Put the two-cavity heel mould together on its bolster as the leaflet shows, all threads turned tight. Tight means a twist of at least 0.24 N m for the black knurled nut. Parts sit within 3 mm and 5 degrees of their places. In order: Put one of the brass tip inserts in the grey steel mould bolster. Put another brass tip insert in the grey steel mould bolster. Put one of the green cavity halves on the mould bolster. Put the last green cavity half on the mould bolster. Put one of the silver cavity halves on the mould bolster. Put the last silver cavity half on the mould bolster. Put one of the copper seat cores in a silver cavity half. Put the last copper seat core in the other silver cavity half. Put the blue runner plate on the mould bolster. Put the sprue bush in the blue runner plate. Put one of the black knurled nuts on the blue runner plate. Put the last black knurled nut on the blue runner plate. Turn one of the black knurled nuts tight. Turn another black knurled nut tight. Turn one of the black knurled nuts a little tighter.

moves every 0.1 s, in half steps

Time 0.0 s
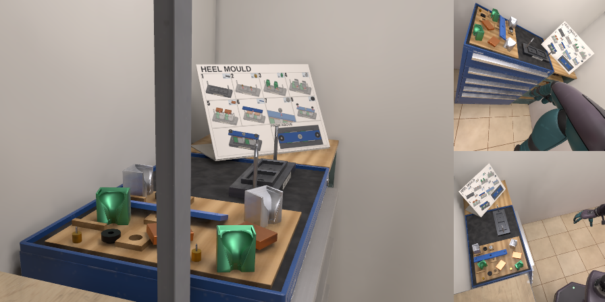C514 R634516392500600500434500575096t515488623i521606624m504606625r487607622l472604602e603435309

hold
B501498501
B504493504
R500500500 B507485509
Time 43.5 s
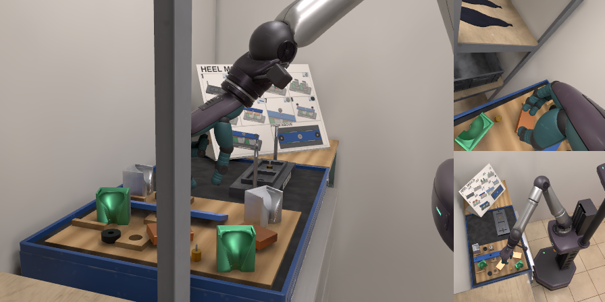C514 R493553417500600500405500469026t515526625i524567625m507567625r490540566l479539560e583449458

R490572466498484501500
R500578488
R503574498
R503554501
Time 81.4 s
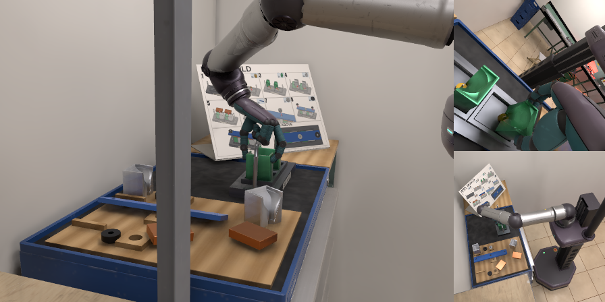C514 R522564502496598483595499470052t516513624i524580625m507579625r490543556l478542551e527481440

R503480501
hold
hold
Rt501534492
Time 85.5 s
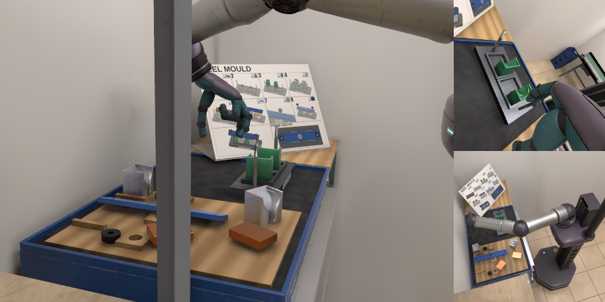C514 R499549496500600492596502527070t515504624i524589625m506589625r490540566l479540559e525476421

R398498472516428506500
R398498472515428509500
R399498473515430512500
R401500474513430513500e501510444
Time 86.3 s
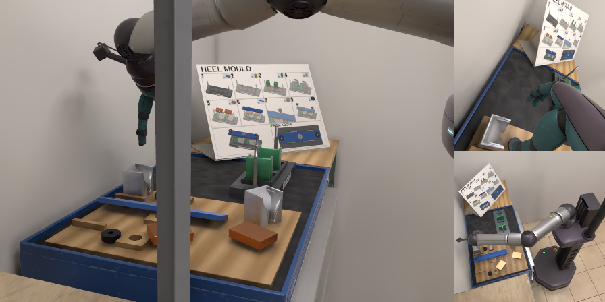C514 R460552486487599505538500592070t515504624i524589625m506589625r490540566l478539559e525478403

R447552489505462511500
R472554494502480506500
R493538500501492504500
R501518502
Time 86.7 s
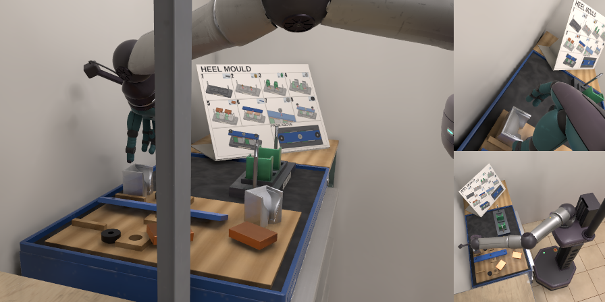C514 R455560485483599504525500597070t515504624i524589625m506589625r490540566l478539559e525482402

hold
hold
R503500501
hold
hold
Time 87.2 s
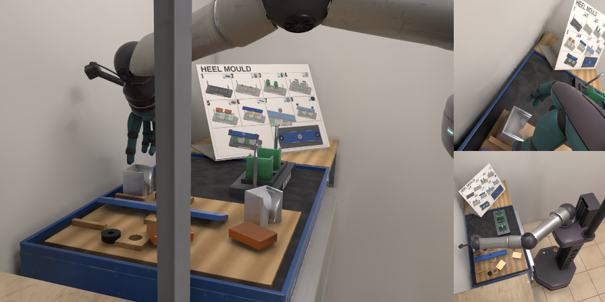C514 R455560485483598504525500597070t515504624i524589625m506589625r490540566l478539559e525483401

R504498502
R505498504
hold
R504500502
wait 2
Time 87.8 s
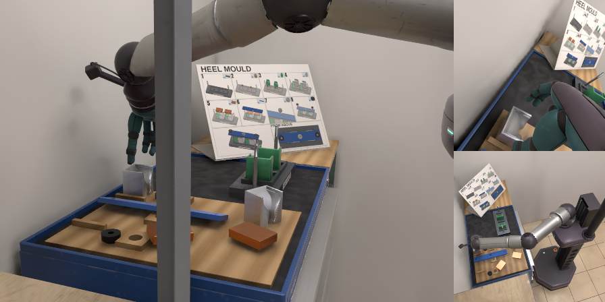C514 R455560485483598504525500597070t515504624i524589625m506589625r490540566l478539559e525483402

R503518501
R503538501500498500500
R503552501
R503550501
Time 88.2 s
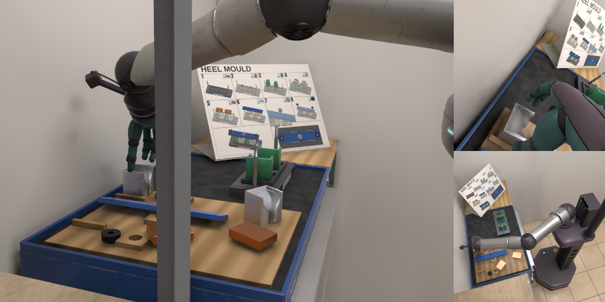C514 R455566485483598504524500597070t515504624i524589625m506589625r490540566l478539559e525486402

R503532501
R504516499
R503502501500500500500
hold
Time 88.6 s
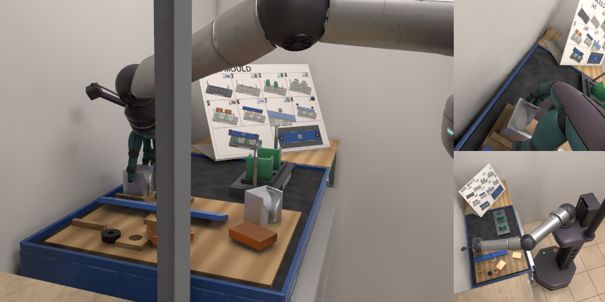C514 R455570484483598504524500597070t515504624i524589625m506589625r490540566l478539559e524488403

hold
R504498502t500505500i500495500m500495500
hold
Rt500505500i500495500m500495500
Rt500505500i500495500m500495500
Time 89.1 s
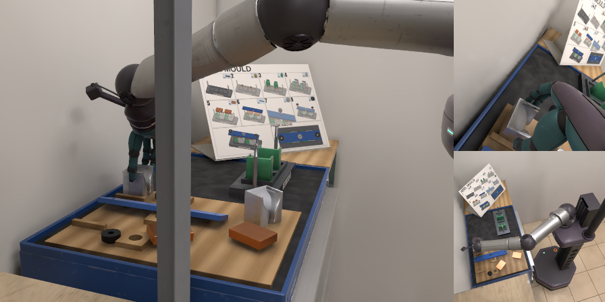C514 R455570485483598504524500597061t515509624i524585625m506584625r490540566l478539559e524488403

Rt500505500i500495500m500495500
Rt500504500i500495500m500495500
Rt500504500i499498500m500498500
Rt501517498i499492499m500492498r500501498l500501498
Rt502530494i498486498m500487496r500500497l501500497
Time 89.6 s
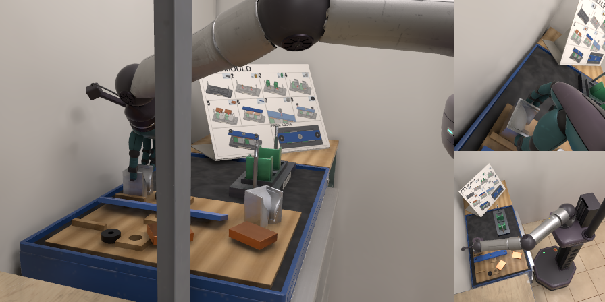C514 R455570485483598504524500597053t515513624i524581625m506581625r490540565l478539558e524488403

Rt502533493i499484498m500484496l501501497
R503494501t502534492i499482497m500482496r500500497l501501497
R503474501r500500497
R503450501l500500498
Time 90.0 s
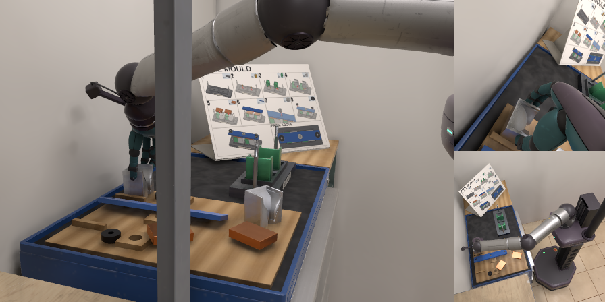C514 R455568484483599504524500597052t515513624i524580625m506580625r490540561l479540555e524488403

R504422502r500501497l500500498
R507406503e505454489
R509400506500504500500t504534491r500501497l500501498e507452493
R519406511500510500500
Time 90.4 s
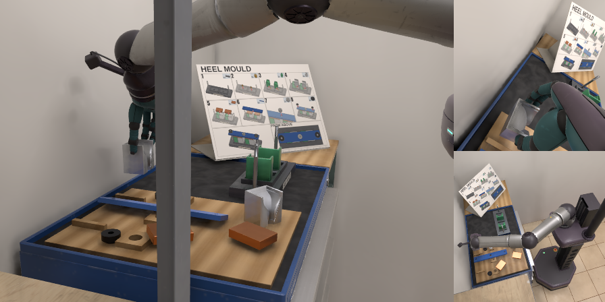C514 R455555485483598504525500597052t515513624i524580625m506580625r490541558l479540553e526480400

R549430530500528500500
R581458550499546498500r500501499l500501499
R606480567499562498500
R613492574499568498500
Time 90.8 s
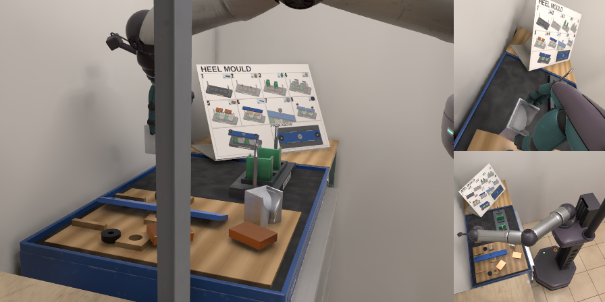C514 R469546494486599508551500586052t516513624i524580625m506580625r490542557l478542551e526475402

R618496573499570498500r500501499
R619498575500570500500
R618498573500570500500
R618498573500570500500e496518570
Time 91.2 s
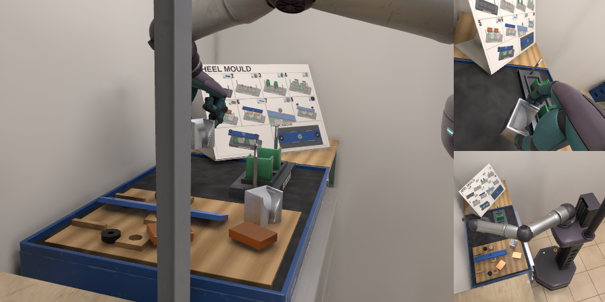C514 R486546505490599513579500561052t516513624i524580625m506580625r490543556l478542551e525476411

R619496575500570500500
R619496575500568500500
R618496573499568498500
R616498574499568498500
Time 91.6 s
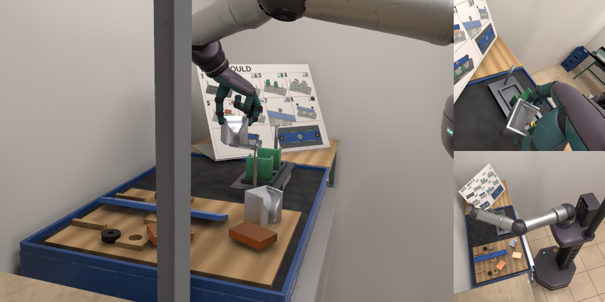C514 R509546520497599516598500518052t516513624i524580625m506580625r490543556l478542551e525478425

R616498574500570500500
R615500573503568501500
R601508563502560499500
R582520549502548499500
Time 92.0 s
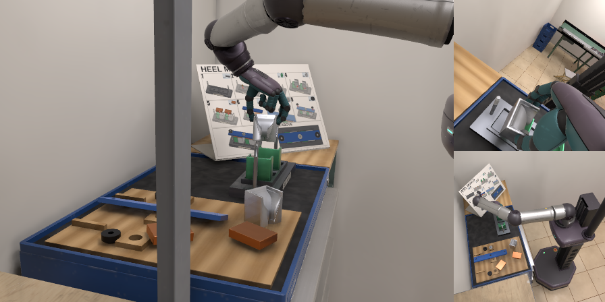C514 R528547533504599517598500479052t516513624i524580625m506580625r490543556l478542551e529480444

R550544529500530500500
R525562512e509546532
R508570502e504544514
R503562498e502540506
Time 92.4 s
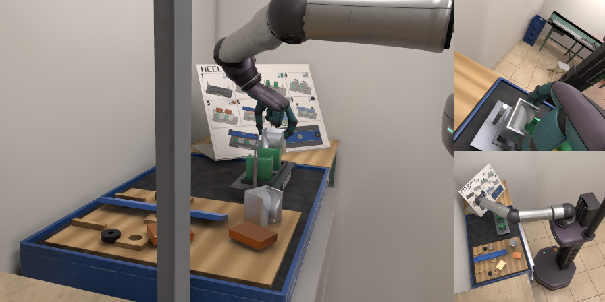C514 R532558536505599516595500470052t516513624i524580625m506580625r490543556l478542551e531487452

R501540497
hold
hold
hold
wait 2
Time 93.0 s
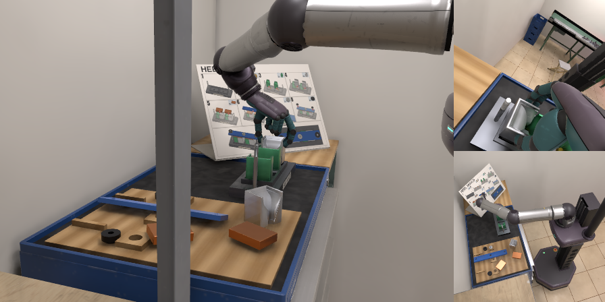C514 R532562536505599516595500470052t516513624i524580625m506580625r490543556l478542551e531490453

hold
R502494496
hold
hold
hold
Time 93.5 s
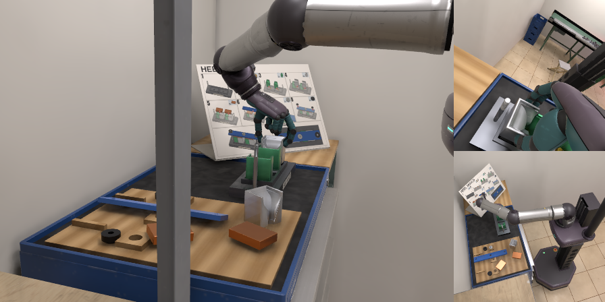C514 R532562535505599516595500470052t516513624i524580625m506580625r490543556l478542551e531489452

R501496497497502499500
R499498498494502502500
R500500500491502501500
R501504502492500503500
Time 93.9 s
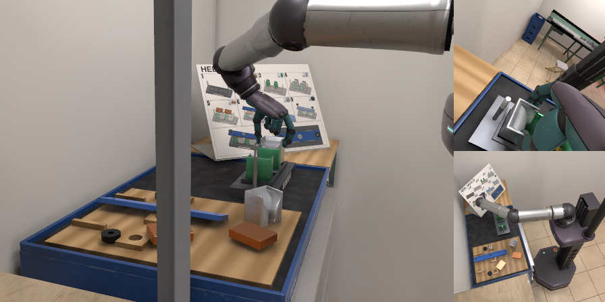C514 R532562535505599513595499469052t516513624i524580625m506580625r490543556l478542551e532490454

R504504502
R502502503498500501500
R503502501503500501500
R502504496506500498500
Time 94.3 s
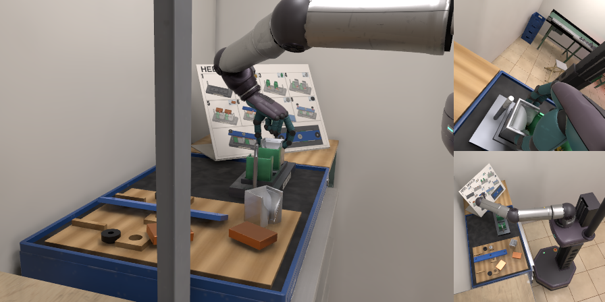C514 R532563536504599512595499469052t516513624i524580625m506580625r490543556l478542551e533490456

R501508490508500497500
R500508488509500496500
R498508489508500497500
R500506493506500498500
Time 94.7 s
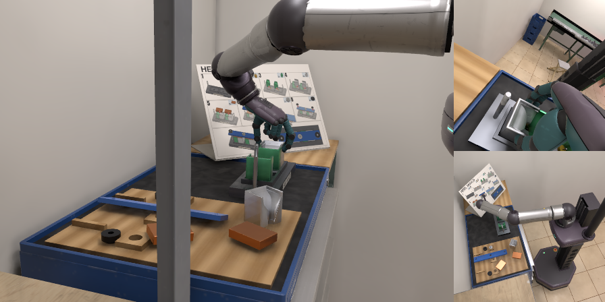C514 R532565535506598516595499469052t516513624i524580625m506580625r490543556l478542551e532491453

hold
hold
R502498499
hold
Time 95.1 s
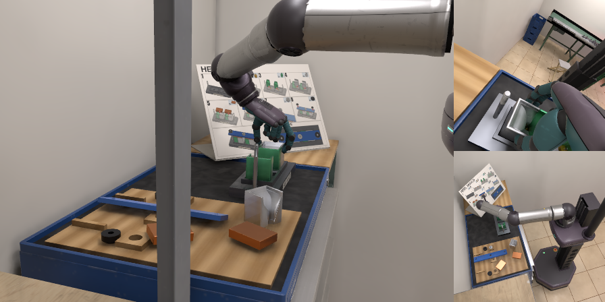C514 R531566534506598517595499469052t516513624i524580625m506580625r490543556l478542551e531492452

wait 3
R502498499
hold
hold
R503500498t501518498i499491499m499491498
Rt500499500i500499500m500499500
Rt500498500i500502500m500502500
R502500499t500497500i500504500m500504500
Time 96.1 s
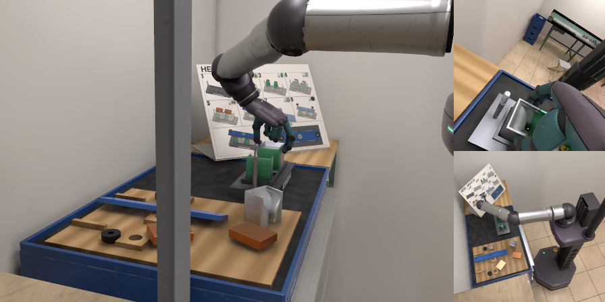C514 R532566534506598517595499469056t516511624i524581625m506581625r490543556l478542551e531492452

Rt500490500i500510500m500510500r500499502l500499501
Ri500510500m500510500r500499504l500500503
Rt500495500i500504500m500504500l500499504
Rt499500500r500499506
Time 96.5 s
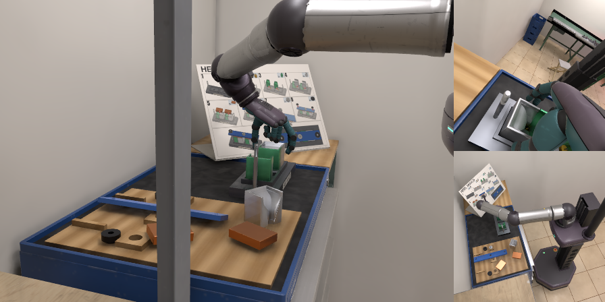C514 R532566534506598517595499469074t516502624i524591625m506591625r490542560l478541554e531492452

R502486499t499502500l501497504
R502464499r500499505l501498503
R501440490500488500500t500501500r500500502l501499503
R501426476498466501500r500500502
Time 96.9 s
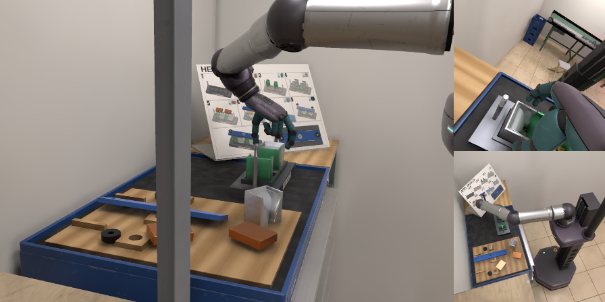C514 R531562534506598517596499471071t515504624i524590625m506590625r490540565l479539558e531489451

R499428458496442501500
R497444445494424499500l500500501e469440365
R495464438496414498500i499500500e476450355
R494476437495410496500
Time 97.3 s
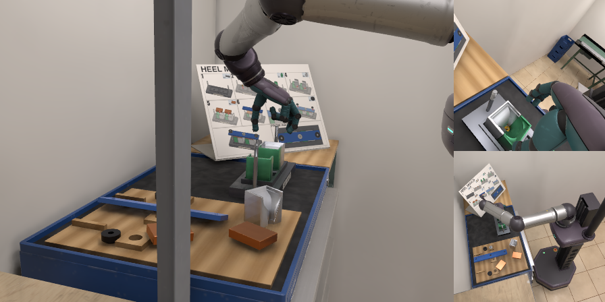C514 R531552528500599516600500504071t515504624i524590625m506590625r490540566l479539559e525478430

R494484437497408495500
R495490438496408493500
R495496438496408493500
R495498438496408493500
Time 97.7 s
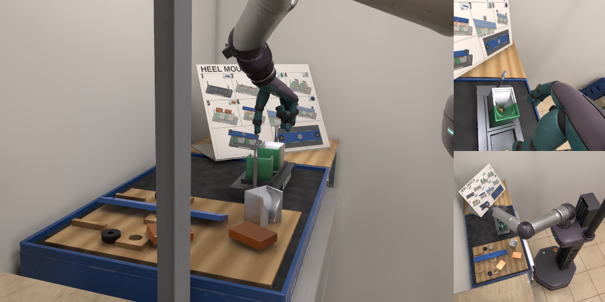C514 R529549515494599510578498562071t515504624i523590625m506590625r490540566l479539559e527467409

R495498438497408495500
R494498440498408497500
R494498440497408499500
R494500440497408499500
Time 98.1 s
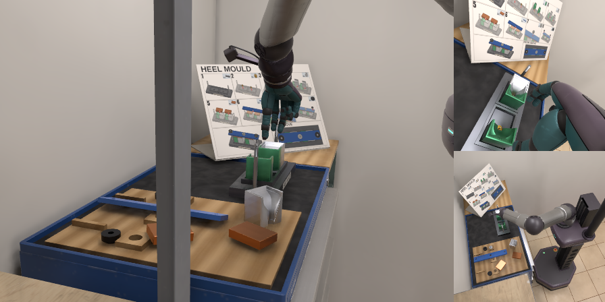C514 R528549505493600505540498592071t515504624i523590625m506590625r490540566l479539559e536448404

R495500441497410499500
R495500441498410501500
R492498441501408502500
R491494439503406501500
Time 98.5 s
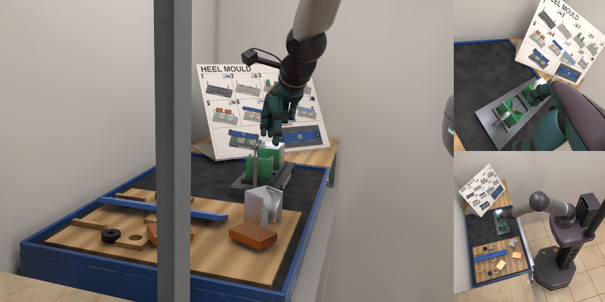C514 R527550494492600499486500599071t515504624i523590625m506590625r490540566l479539559e553426420

R488492438504406499500
R488494438504408499500e587462596
R490496437503408498500
R491500436502408499500
